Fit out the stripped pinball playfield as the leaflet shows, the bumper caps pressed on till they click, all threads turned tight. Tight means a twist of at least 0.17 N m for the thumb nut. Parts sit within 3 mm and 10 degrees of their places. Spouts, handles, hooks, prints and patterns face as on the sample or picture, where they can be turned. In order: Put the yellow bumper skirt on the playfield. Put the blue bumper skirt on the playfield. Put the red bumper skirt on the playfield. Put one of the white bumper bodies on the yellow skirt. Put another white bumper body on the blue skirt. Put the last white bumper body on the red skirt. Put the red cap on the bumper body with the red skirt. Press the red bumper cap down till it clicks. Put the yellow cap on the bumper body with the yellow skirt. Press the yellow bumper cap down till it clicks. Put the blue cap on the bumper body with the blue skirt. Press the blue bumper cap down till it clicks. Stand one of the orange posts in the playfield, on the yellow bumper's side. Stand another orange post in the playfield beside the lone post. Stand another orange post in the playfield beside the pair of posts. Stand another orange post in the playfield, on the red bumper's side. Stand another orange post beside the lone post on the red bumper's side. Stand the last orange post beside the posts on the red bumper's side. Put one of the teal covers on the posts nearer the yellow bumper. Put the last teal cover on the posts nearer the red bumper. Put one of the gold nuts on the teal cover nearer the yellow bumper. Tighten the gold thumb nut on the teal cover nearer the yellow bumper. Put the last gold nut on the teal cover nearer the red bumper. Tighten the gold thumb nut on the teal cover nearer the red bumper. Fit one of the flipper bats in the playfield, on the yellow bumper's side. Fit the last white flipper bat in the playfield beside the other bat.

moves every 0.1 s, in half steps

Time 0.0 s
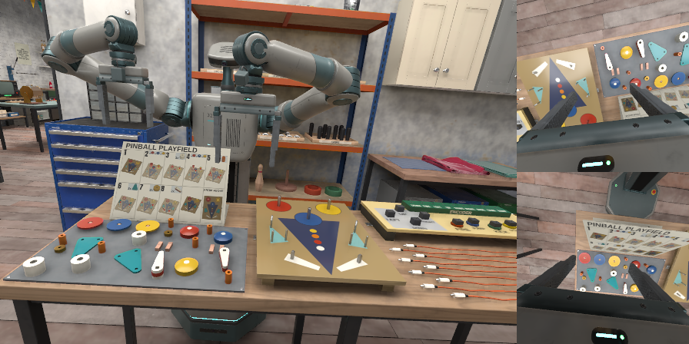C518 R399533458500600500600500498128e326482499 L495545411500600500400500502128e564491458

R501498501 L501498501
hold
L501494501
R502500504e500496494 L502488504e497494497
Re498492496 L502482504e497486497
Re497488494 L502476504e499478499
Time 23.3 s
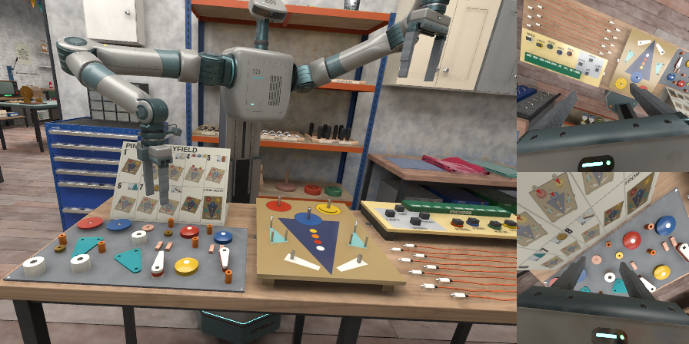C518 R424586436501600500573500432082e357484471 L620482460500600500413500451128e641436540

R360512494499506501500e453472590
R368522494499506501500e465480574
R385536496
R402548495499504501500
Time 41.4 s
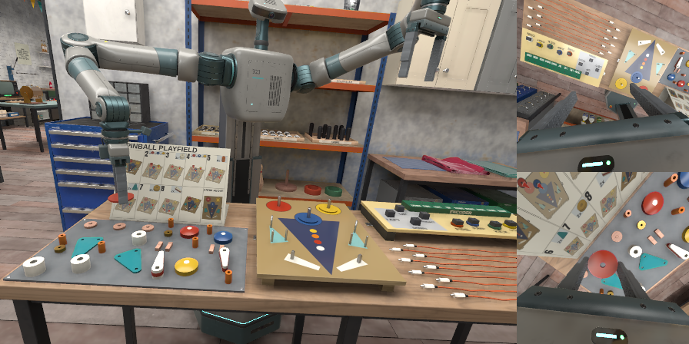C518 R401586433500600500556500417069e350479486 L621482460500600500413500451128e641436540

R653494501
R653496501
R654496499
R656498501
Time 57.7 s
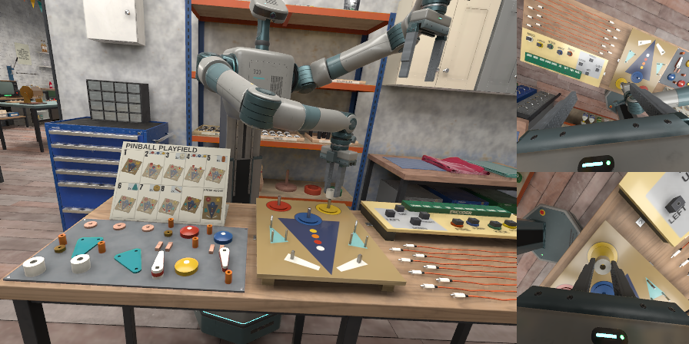C518 R576587475500600499556500417037e502511436 L621482460500600500413500451128e641436540

hold
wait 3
R494498500
hold
R493498499
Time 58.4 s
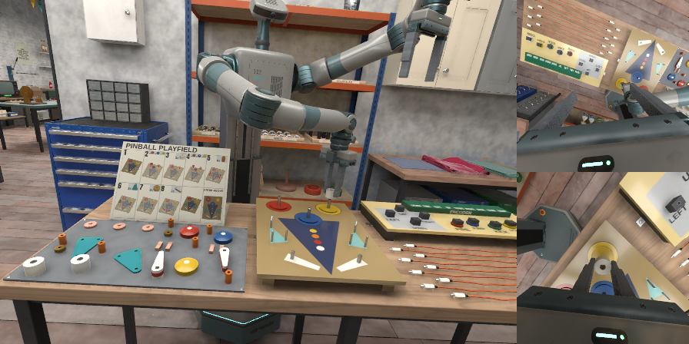C518 R576588475500600499556500417037e501511436 L621482460500600500413500451128e641436540

hold
hold
hold
R499504501
R499512501
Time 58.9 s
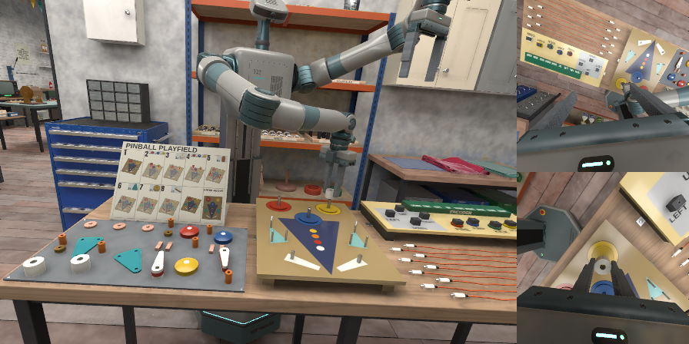C518 R575588475500600499556500417037e501511436 L621482460500600500413500451128e641436540

R499520501
R499528501
R499536501
R499544501
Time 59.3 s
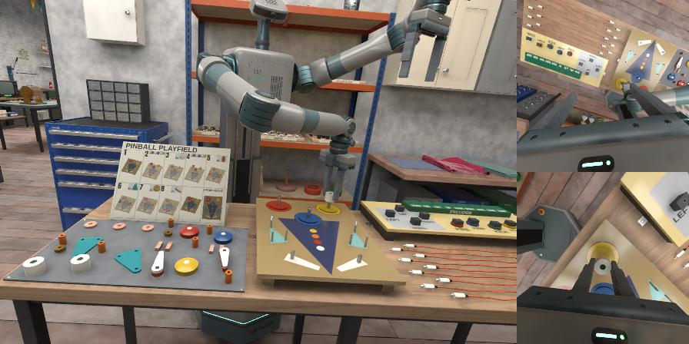C518 R576592475500600500556500417037e501513436 L621482460500600500413500451128e641436540

R497544500
R496538502
R496524502
hold
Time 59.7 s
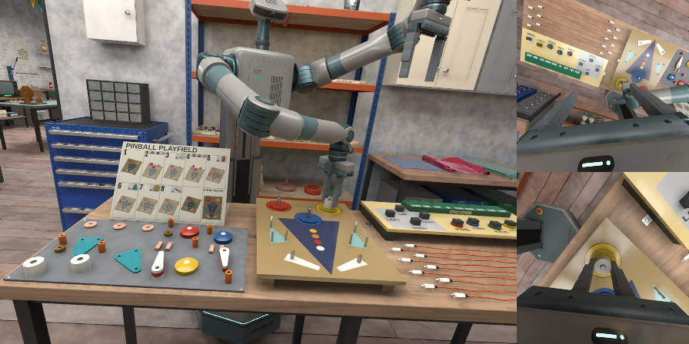C518 R575598475500600500556500417037e501517438 L621482460500600500413500451128e641436540

hold
hold
hold
R497498500501500499514
hold
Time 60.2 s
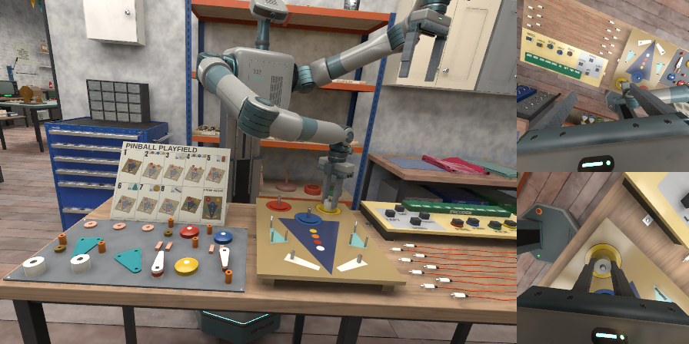C518 R575599475500600500556500417043e501517438 L621482460500600500413500451128e641436540

hold
R497498500500500500500
R499488501
R499468501
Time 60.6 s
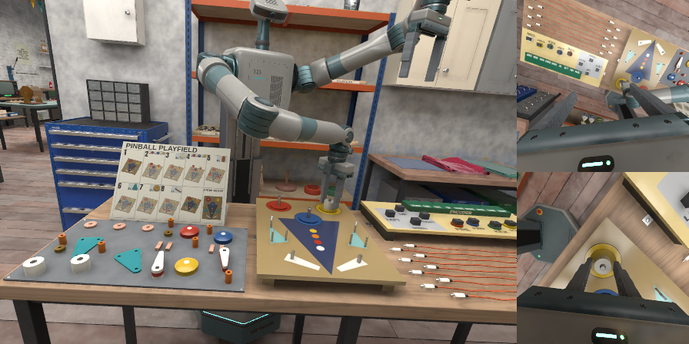C518 R575599475500600500556500417051e500517438 L621482460500600500413500451128e641436540

R487446496
R470430486
R441434473500502500500
R410448456
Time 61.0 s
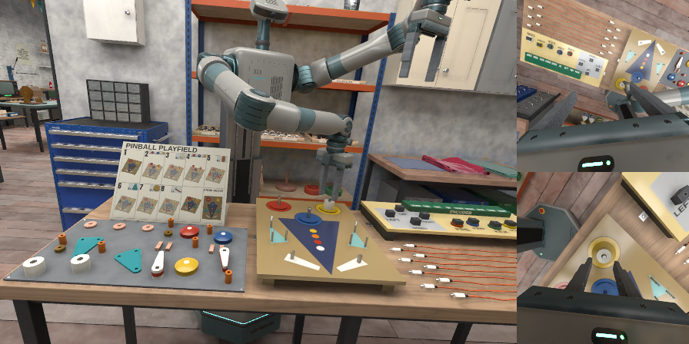C518 R571589473500600500555500417051e497512434 L621482460500600500413500451128e641436540

R387468446500504500500
R371484437
R365492434501504501500
R361498433501504501500
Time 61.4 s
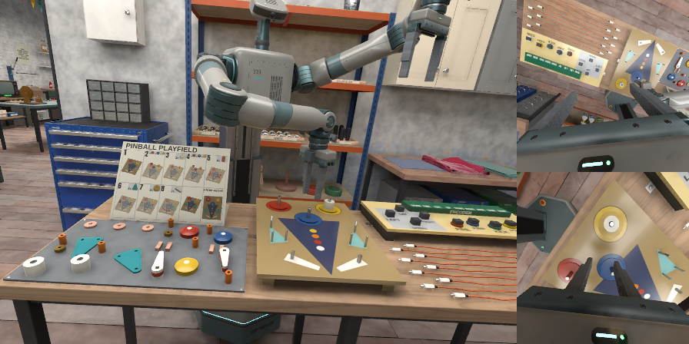C518 R552586463501600500554500416051e479509426 L621482460500600500413500451128e641436540

R361498433
R361500433500504500500e349480476
R361498433
R361498433499504501500
